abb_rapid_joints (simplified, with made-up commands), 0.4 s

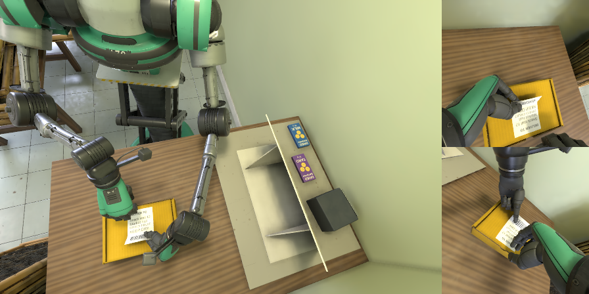R joints 47 11 -53 98 24 -92 39, 474 49 963, -12 -4 -99, 94 30 -12, 10, tips 15 34 124, 21 59 125, 4 59 125, -12 60 122, -27 62 110. L joints 41 13 -14 72 44 -89 53, 568 106 932, -31 -73 -61, -75 -22 63, 0, tips 15 -38 125, 17 -49 125, 6 -45 64, -10 -43 57, -21 -41 52. Torso joints 328. Base. Camera 565 241 1606, -41 10 -91, -3 99 12
T_ROB_R: MoveAbsJ [47.1,10.6,-53.1,98.1,24.2,-91.6,39.4], v10, fine, tool0;
T_ROB_R: g_MoveTo 10.3;
T_ROB_R: Set_thumb [14.9,33.9,124.4];
T_ROB_R: Set_index [20.9,59.1,125.0];
T_ROB_R: Set_middle [4.2,59.3,125.3];
T_ROB_R: Set_ring [-12.4,60.1,121.7];
T_ROB_R: Set_little [-27.2,62.1,109.6];
T_ROB_L: MoveAbsJ [40.8,13.1,-14.5,72.0,44.2,-89.2,53.2], v10, fine, tool0;
T_ROB_L: g_MoveTo 0.0;
T_ROB_L: Set_thumb [15.0,-38.5,124.6];
T_ROB_L: Set_index [17.2,-49.1,124.9];
T_ROB_L: Set_middle [6.4,-44.7,64.0];
T_ROB_L: Set_ring [-9.6,-42.6,57.2];
T_ROB_L: Set_little [-21.5,-41.0,52.2];
Set_torso [327.8];
Set_base [0.0,0.0,0.0];

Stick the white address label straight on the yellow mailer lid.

T_ROB_R: MoveAbsJ [46.6,8.6,-55.8,89.9,21.8,-83.3,39.3], v150, fine, tool0;
T_ROB_R: g_MoveTo 10.4;
T_ROB_R: Set_thumb [14.6,33.6,124.0];
T_ROB_R: Set_middle [4.2,59.5,125.4];
T_ROB_R: Set_ring [-12.4,60.9,121.8];
T_ROB_R: Set_little [-27.3,62.0,109.7];
T_ROB_L: MoveAbsJ [40.9,13.1,-14.5,72.0,44.2,-89.2,53.2], v10, fine, tool0;
T_ROB_L: Set_thumb [16.8,-47.1,122.2];
T_ROB_L: Set_index [17.9,-44.7,123.1];
T_ROB_L: Set_middle [6.4,-44.8,64.0];
T_ROB_L: Set_ring [-9.7,-42.8,57.1];
T_ROB_L: Set_little [-21.2,-41.0,52.1];
